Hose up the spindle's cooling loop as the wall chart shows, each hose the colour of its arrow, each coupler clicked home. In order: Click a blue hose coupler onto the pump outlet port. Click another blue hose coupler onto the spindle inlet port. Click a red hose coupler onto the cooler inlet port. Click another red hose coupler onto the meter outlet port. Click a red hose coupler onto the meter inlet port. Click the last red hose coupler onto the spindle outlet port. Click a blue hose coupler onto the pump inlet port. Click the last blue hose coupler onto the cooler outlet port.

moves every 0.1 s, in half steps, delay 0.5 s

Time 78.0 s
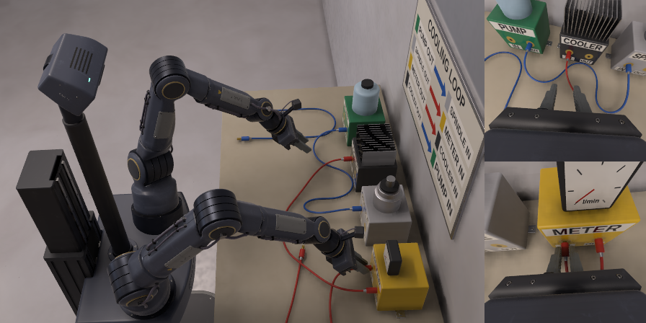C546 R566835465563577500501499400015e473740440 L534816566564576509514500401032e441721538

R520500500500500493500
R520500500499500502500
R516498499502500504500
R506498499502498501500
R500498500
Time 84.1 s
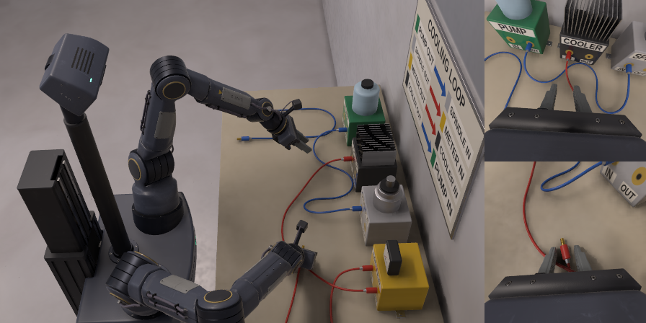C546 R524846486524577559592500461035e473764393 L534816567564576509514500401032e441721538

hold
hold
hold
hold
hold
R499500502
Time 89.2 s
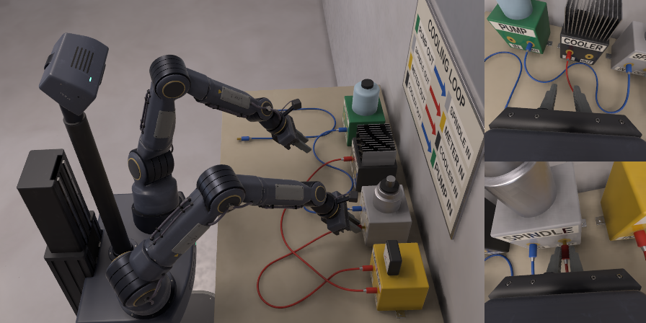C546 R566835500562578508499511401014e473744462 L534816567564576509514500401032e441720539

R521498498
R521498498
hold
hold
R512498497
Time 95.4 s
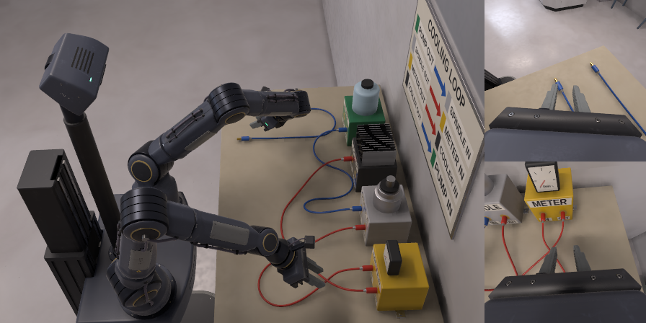C546 R533816446564576502503500400032e437720427 L492825607439568540552496586029e477745539

L495510504496470495500
L496508502496476495500
L497504500498484496500
L497500500
hold
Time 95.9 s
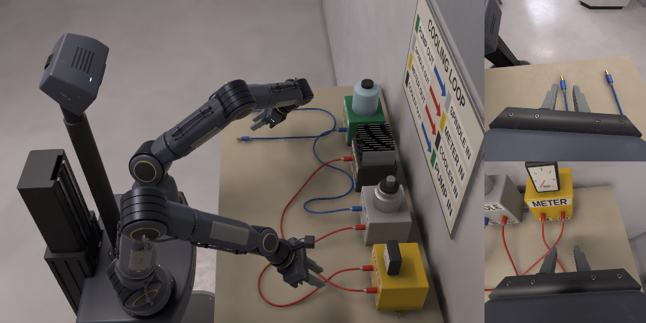C546 R533816446564576502503500400032e437720427 L490829609432572515520498598029e481751550

hold
hold
L483524500e508512496
L470546500500498500500
L468554499
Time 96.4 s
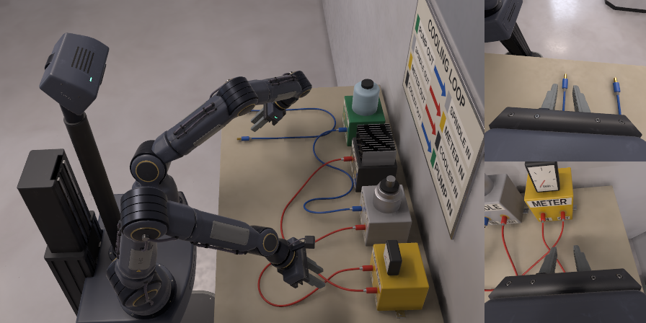C546 R533816446564576502503500400032e438720427 L490831609433574501501500600029e482753556

L474548501
L477544500500500500500
L481534498
L488520499
hold
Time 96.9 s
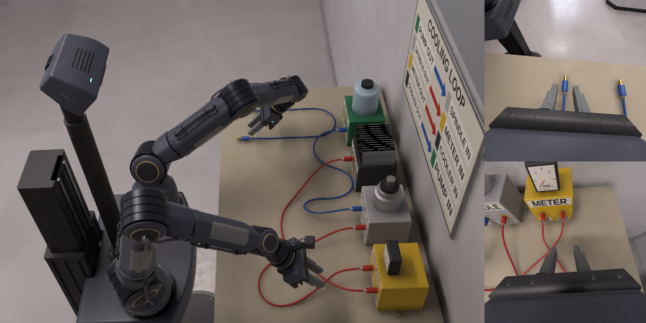C546 R533816446564577502503500400032e437721426 L486837610433574500500500600029e483755555

hold
L500498500500500500471
hold
hold
hold
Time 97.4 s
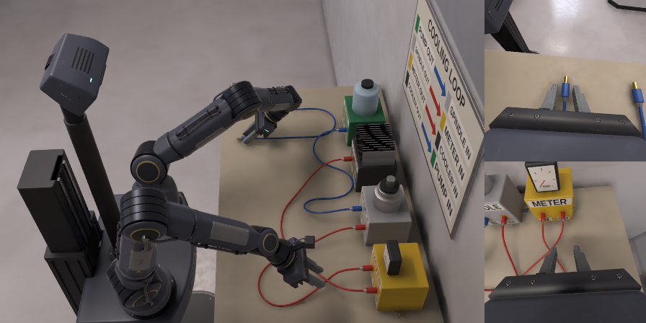C546 R533816446564576502503500400032e437721426 L482846610433574500500500600029e485757556

hold
hold
hold
hold
L504470498
L511444498501496498500
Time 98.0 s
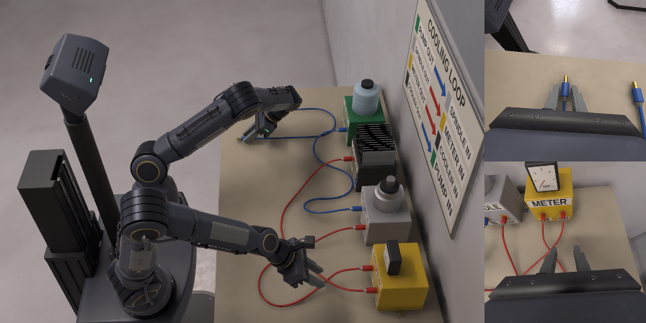C546 R533816446564577502503500400032e437721426 L482846610433574500500500600016e485758557

L517438498501484496500
L517454498500470493500
L516472499502464491500
L516482499503462490500e497504520
L517484498503462490500
L517484498503462490500
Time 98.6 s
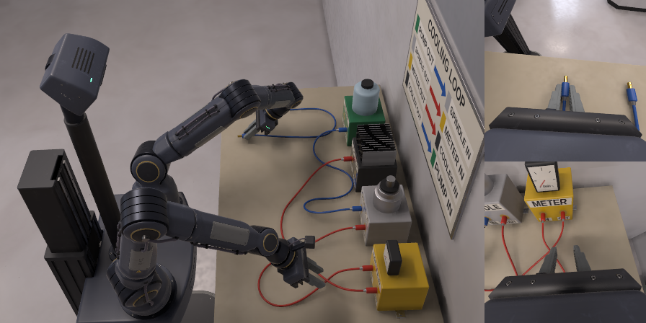C546 R533816446564577502503500400032e437721426 L484841610433574500499500600014e483755556

L516484499503462490500
L517486500503462490500
L518486499503464490500
L518486499502462491500
L520486500502462491500
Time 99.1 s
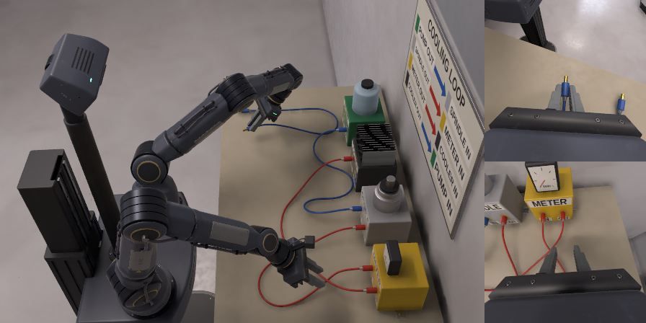C546 R533816446564576502503500400032e437721426 L488833609442579482469499595014e481754561

L522488501502462491500
L523490500502462491500
L523490500500462493500e497500510
L523490502500462493500e498502509
L523492502502460494500
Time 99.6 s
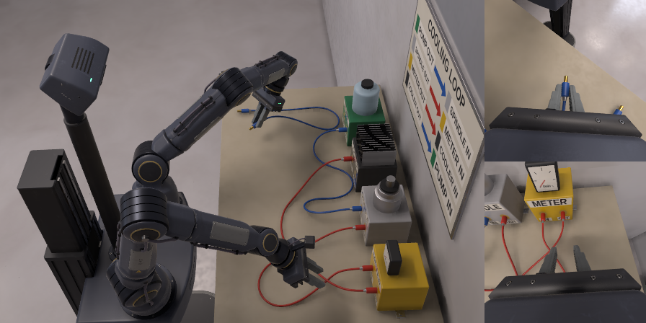C546 R533816446564576502503500400032e437721426 L493830609458584467440501580014e478753567

L524492501502460494500
L524492501502462494500
L525494504501462496500
L526494505501460496500
L528496503501460496500
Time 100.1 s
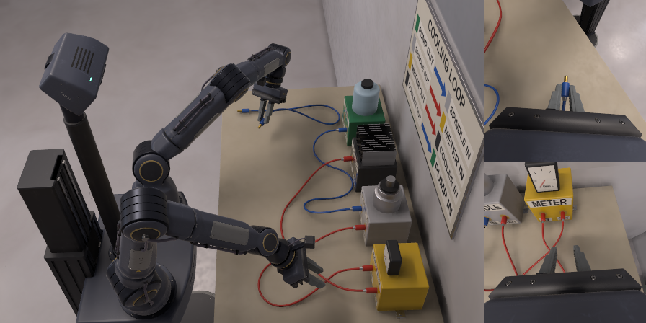C546 R533816446564576502503500400032e438720427 L500827610476587457416505555014e477752570

L528496503501460496500
L528496503501462496500
L526496505500462497500
L529496504500460497500e502498491
L528498506500460497500e503498490
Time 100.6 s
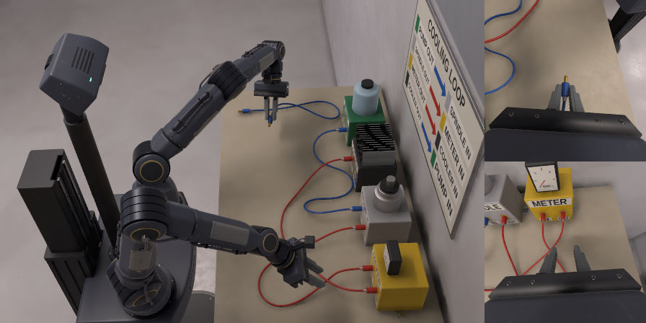C546 R533816446564576502503500400032e437721427 L507826611496588453403508523014e475751572

L529498504501460496500e501494488
L529498504501460496500e498492489
L529500504499462494500e500494487
L530502507499462494500
L531502508499462494500
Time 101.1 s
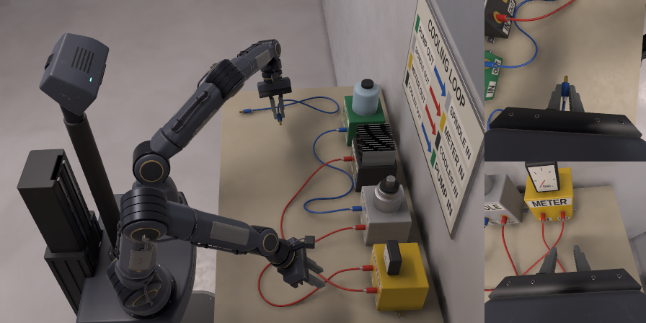C546 R533816446564577502503500400032e437721427 L514825612515588455401510488014e474750571

L531502508499460494500
L532502507499460492500
L531502506499462492500
L532504507499462492500
L534506508499462492500
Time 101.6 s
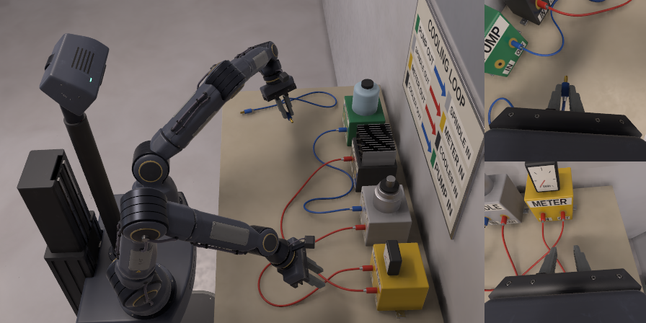C546 R533816446564576502503500400032e437721426 L523826614533587462412514455014e474748568

L534508508499462492500e511504478
L534508508497462490500e514506478
L534510508498462489500
L533508510498462489500
L534510508498462489500
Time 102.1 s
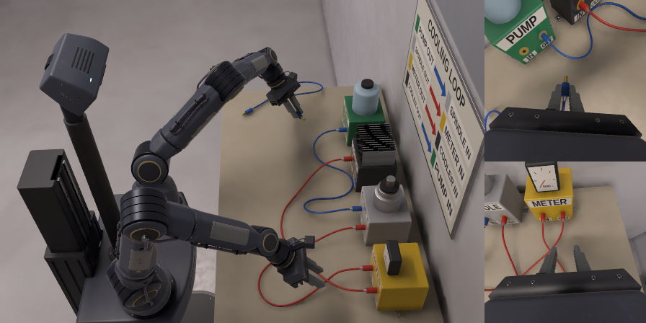C546 R533816446564576502503500400032e437721426 L531827616549584475434517427014e474746565

L533510510498462489500
L534510508498462489500
L533508510497466490500
L544510505499472492500e524526481
L555512504499480494500e530536483
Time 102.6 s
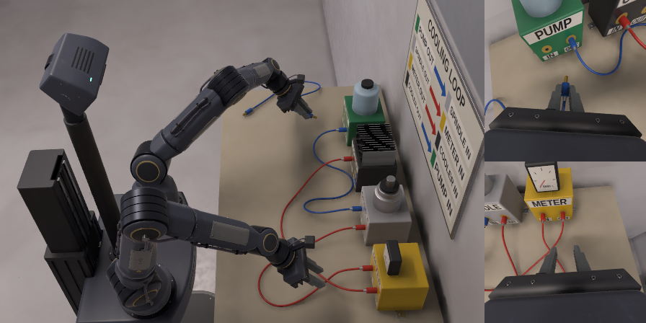C546 R533816446564576502503500400032e437721427 L541830619561579493464520409014e476747560

L554512501500490497500e529536492
L544508501e523532500
L526502499
hold
hold
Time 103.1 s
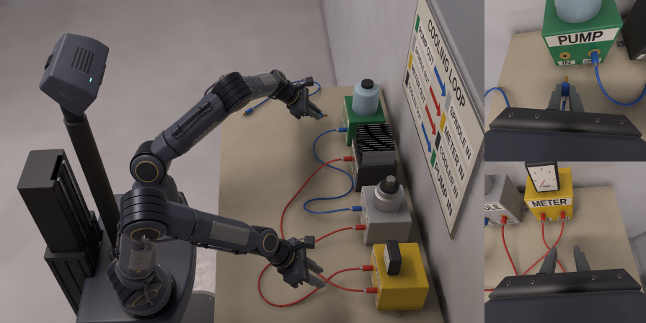C546 R533816446564576502503500400032e437721427 L551833621567573511495520402014e480750555

hold
L506498499500498500500
L516498499
L518498499
L516498499
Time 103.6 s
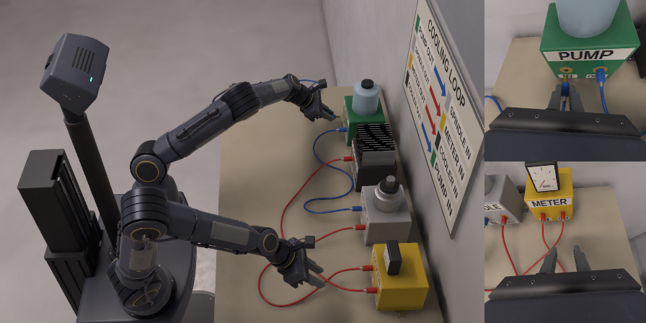C546 R533816446564577502503500400032e437720427 L560835622568572514500519402014e484756554

L516496499
L516498499
L514498498500500497500
L517498498500500497500
L518498499
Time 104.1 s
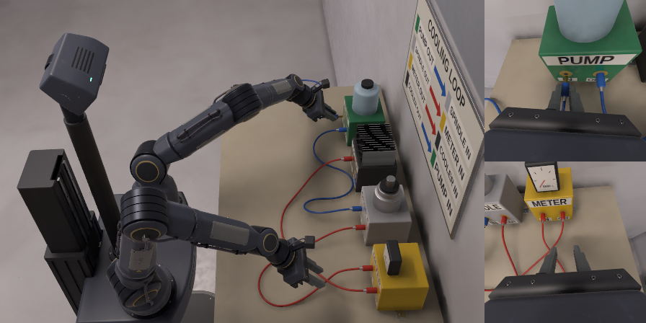C546 R533816446564577502503500400032e438720427 L563836622567572514500519402014e485758554

L516498499
L518498499
L521498498
L524498498
L518498499
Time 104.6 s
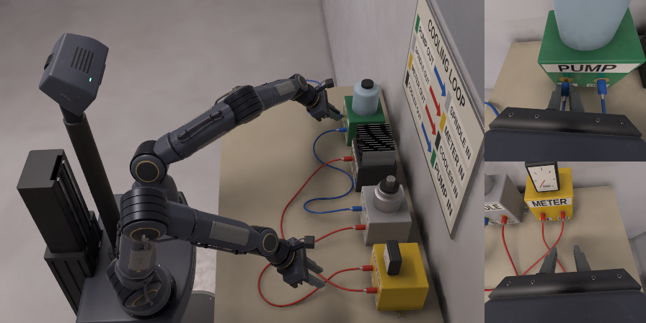C546 R533816446564576502503500400032e438720427 L566835622568572514501519402014e487760555

hold
hold
L508498499
L501498498
L497498498
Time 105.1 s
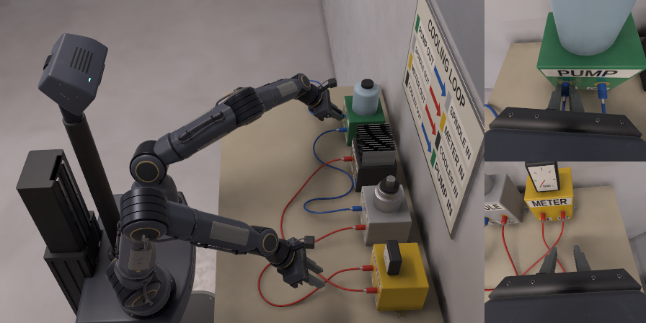C546 R533816446564576502503500400032e438721427 L568835622567573514501519402014e487761555

L494498498
hold
hold
L495498496500500500518
hold
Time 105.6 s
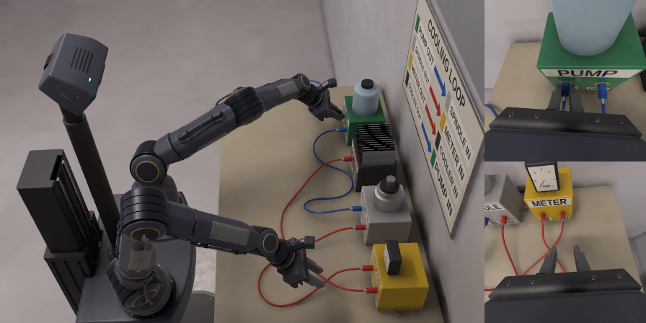C546 R533816446564577502502500400032e438721427 L568835622567573514501519402014e487761555

hold
hold
hold
hold
L494494501
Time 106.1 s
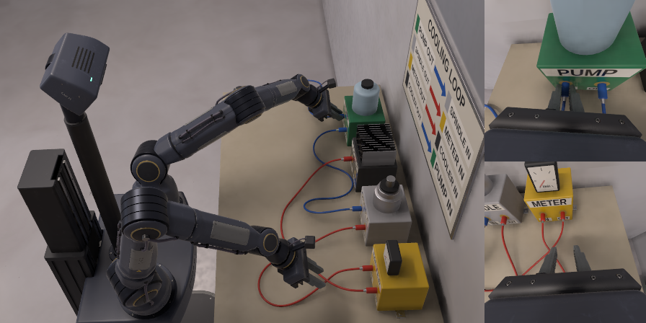C546 R533816446564577502502500400032e438720427 L568836622568572515501519402014e487760555

L475480496e492484491
L452462494e478460486
L433448492e465442484
L422444497e457436488
L416442502e450436493
L418442503e448442496
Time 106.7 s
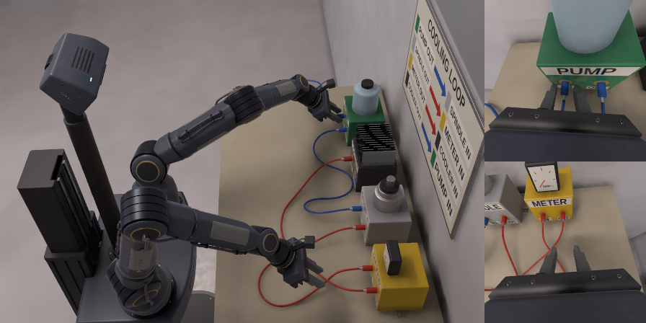C546 R533816446564577502503500400032e437720427 L567835622568572515501519402032e486760555

L431452505e455454496
L450466503
L473482502
hold
L497498500
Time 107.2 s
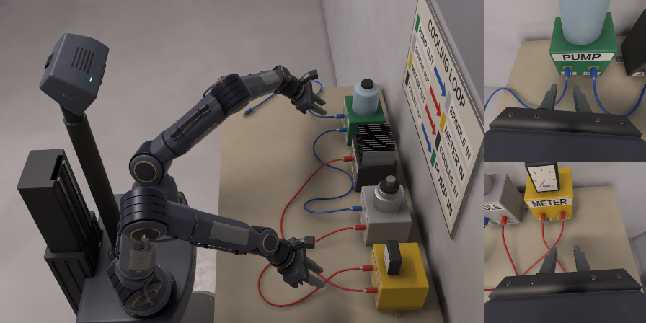C546 R533816446564577502503500400032e437721427 L551823621568572515501519402032e477745551

hold
B500501500
B500506500
B500516500
B500529500
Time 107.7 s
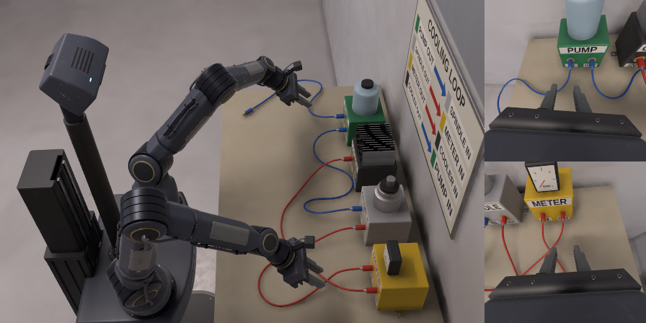C546 R533816446564577502503500400032e438721427 L540816622568572515501519402032e469737551

B499541500
B499551500
B499559499
B500564499
B500567500
B499568500
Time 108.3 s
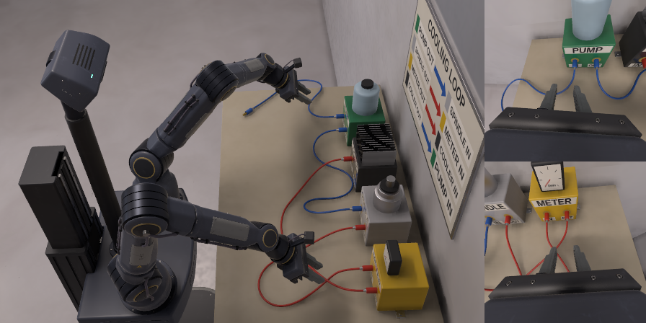C546 R533816451564576502503501400032e437721433 L540815627568572515501520402032e469738557

B499567500
B499563500
B500556500
B500548499
B500537499
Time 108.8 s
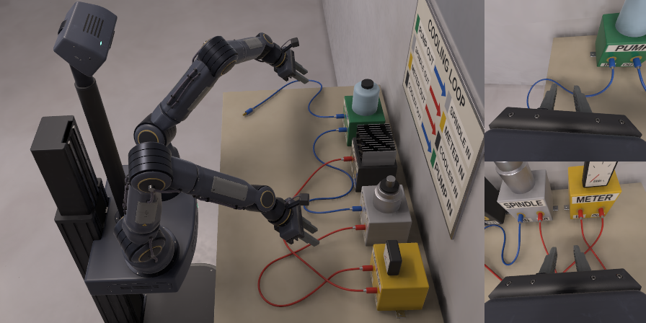C546 R532816482564576502502500400032e437721463 L540816658568572515501519402032e469738587

B499525500
L496496495500500500500 B499513500
hold
hold
hold
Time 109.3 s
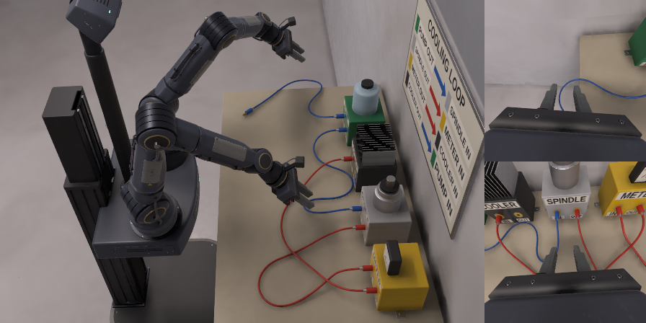C546 R532816513564577501502500400032e437721494 L540816689568572514501519402032e468738618

hold
hold
hold
R500498480500504500500 L492498491500510500497
R501498458500506500500 L486498482499522502500
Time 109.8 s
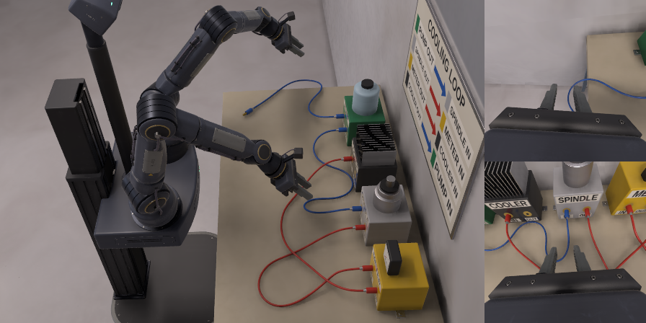C546 R531816519564576502502500400032e436721500 L539816695568572514500519402032e468737624

R502498444500508500500 L481496476497530500500
R503498440500508500500 L477496470497536500500
R501498448500508500500 L474498471496538502500
R499498462500506500500 L474498471496540502500
R498500479 L474498471498540503500e498504523
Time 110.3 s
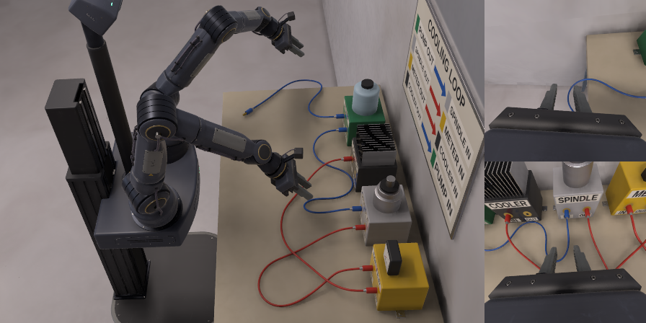C546 R532816518564577501501500400032e436721500 L539816695568572513498519402032e468737625

L473498470499538502500e501506518
L474500468498540503500
L473500470496540502500
L472502471498540503500
L472502471499538502500
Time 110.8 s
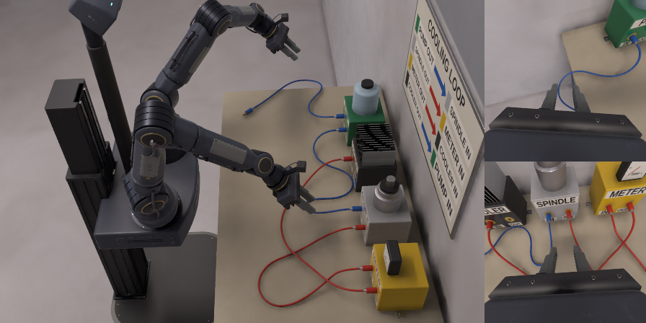C546 R533816505564577497495500400032e435721495 L534816688568573489468516407029e464735632

R498498499 L472504471498538503500
L472504471498540503500
L472506471498538503500
L470506470499540502500
L469506472500540503500e515514504
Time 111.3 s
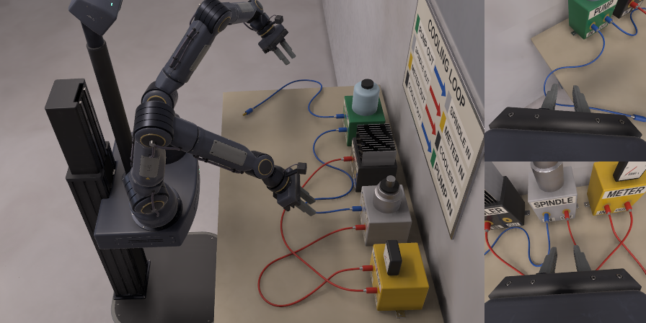C546 R533816504564577497494500400032e435721495 L527816680558574466437514423029e464737637

L469506474499538504500
L470506473499538504500
L469506474500538503500
L469508474500540503500
L468508473499540504500
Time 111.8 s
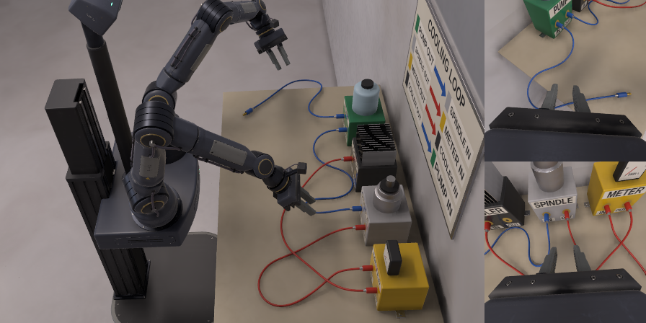C546 R533816504564577496494500400032e435721495 L520818673541574447415511449029e465739641

L469510474499540504500
L468510476500538503500
L470510477500538503500e516510489
L467510478500538503500e516510485
L468514476500540503500
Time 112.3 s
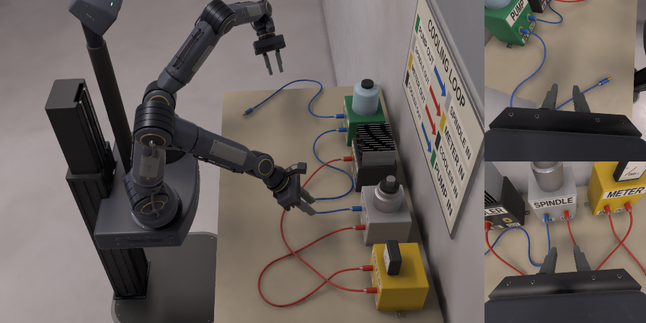C546 R533816504564577497494500400032e435721495 L513820666519576437402508481029e468742641

L468514479500540503500
L470514480502540504500
L468514479502540504500
L468516479502538504500
L470516480503538502500
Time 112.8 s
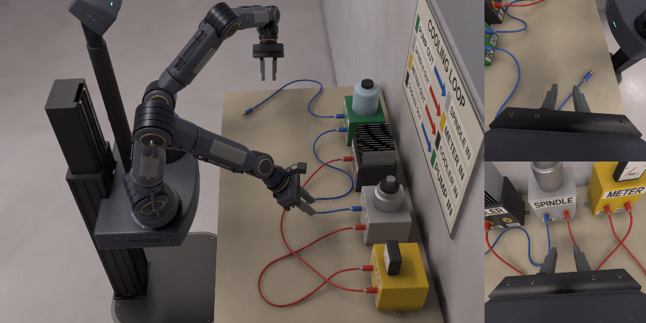C546 R533816504564577497494500400032e435721495 L505823660494576435401506516029e471744639

L472516481503538502500
L473514482502536501500
L477512488502528501500
L482508491502520501500
L491504496502512501500
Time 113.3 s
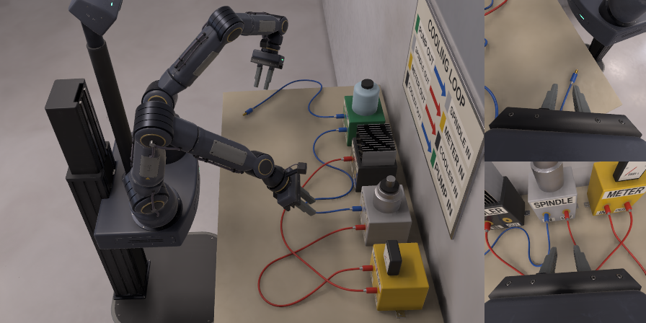C546 R533816504564577496494500400032e435721495 L497827655469576442413502549029e473745635

L497500498
hold
hold
hold
L487522490e510508493
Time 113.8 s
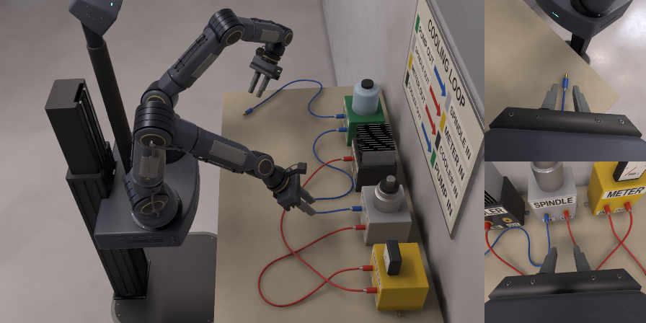C546 R533816504564577497494500400032e435721495 L492831651454576454430500571029e473744630

L479546482
L476554479
L480548483
L484542485
L488536489
L492520494
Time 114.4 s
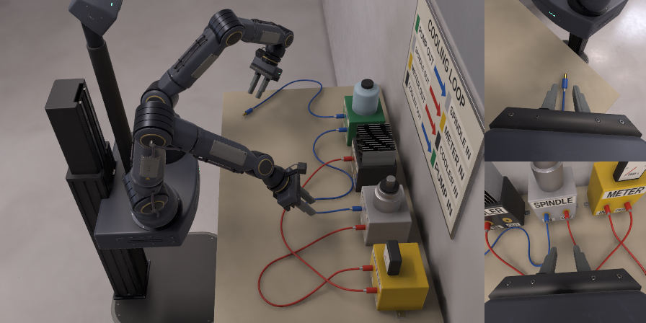C546 R533816504564577497494500400032e435721495 L491832651453576455431500572029e474744629

hold
hold
L499498502500500500471
hold
hold
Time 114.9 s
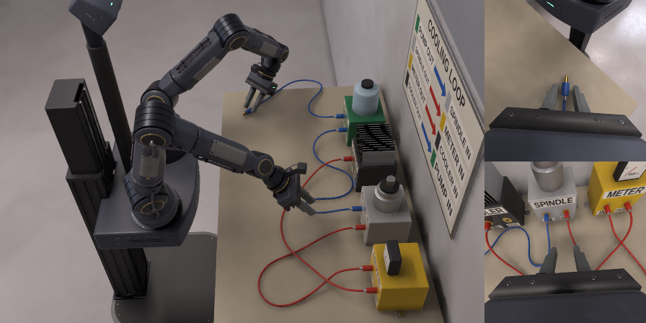C546 R533816504564577497494500400032e435721495 L486845646453576455431500573029e477747628

hold
hold
hold
hold
hold
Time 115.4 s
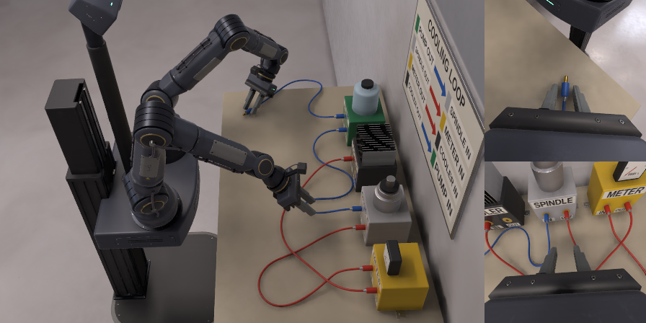C546 R533816504564577497494500400032e435721495 L486846646453576455431500572024e477748628

L504472501500498500500
L513444500497496500500
L528438483495486504500
L542454461491474506500e499498494
L551468446490466507500e507508490
L553476443490464507500
L555480441490462507500
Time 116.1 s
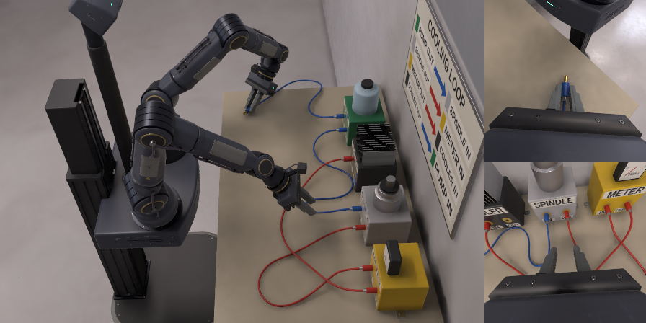C546 R533816504564577497494500400032e435721495 L487842646453576455430500572015e477747628

L555480441488462506500
L555480441488462506500
L553482443491462506500
L551484443492462504500
L548486443492462504500
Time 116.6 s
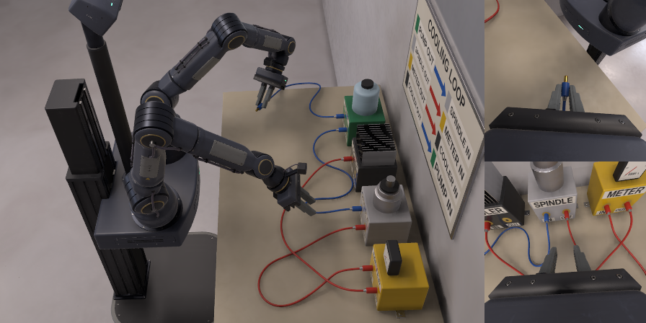C546 R533816504564577496494500400032e435722495 L499833636462570439415500553015e476745627

L548488443492462504500e496490479
L545488444493462502500e494488475
L545490444495460504500
L544490445496460502500
L542492444496460502500
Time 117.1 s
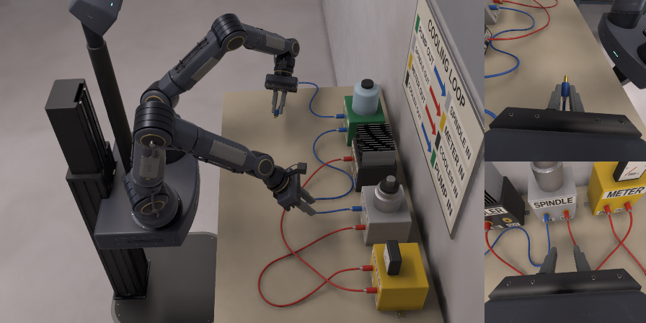C546 R533816504564577497494500400032e435722495 L513828621482562424402498522015e475745625

L541494446497462500500
L538494446499462502500
L537494448499462502500e479482462
L535496446499460502500
L534498448500462503500
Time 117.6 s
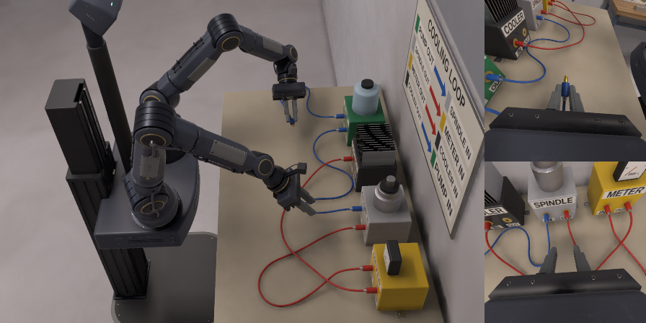C546 R533816504564577497494500400032e435721495 L525826606508558419401495487015e473741619

L533498450500462503500
L530500450500462503500
L528502449500462503500
L527502450501462506500e477494448
L524502451502462507500
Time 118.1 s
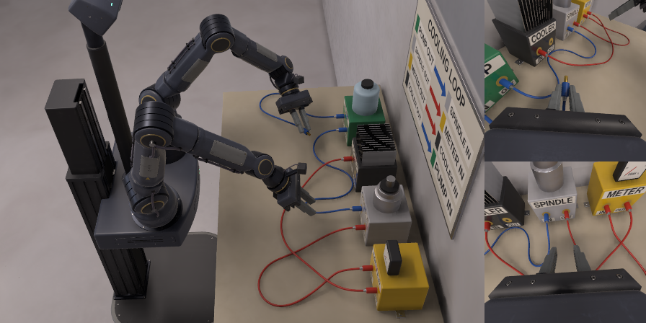C546 R533816504564577497494500400032e435721495 L535825592534557425411493454015e467736611

L520504453502462507500
L518506453502462507500
L514510451501462508500
L512510451503462510500
L509512452503462512500
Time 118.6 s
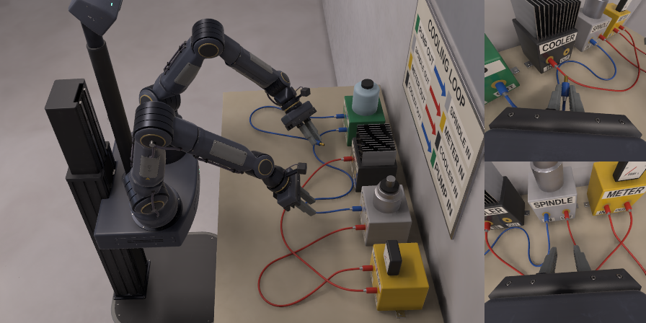C546 R533816504564577497494500400032e435721495 L544826579554560441432490427015e461733600

L506514452503464512500
L505518454503464512500
L506512459503468510500
L510502467501472508500
L510504473501476508500
